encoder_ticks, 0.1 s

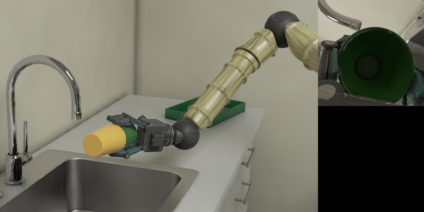R joints 127 59 26 120 -73 45 -104, 771 -235 154, 76 63 14, 13 7 -99, 72. Torso joints 616. Camera 504 1054 598, 11 -96 -26, -99 -12 3
3497,2716,2344,3414,1215,2557,867,72,616

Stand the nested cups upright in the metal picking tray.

3562,2700,2303,3428,1272,2466,816,66,616
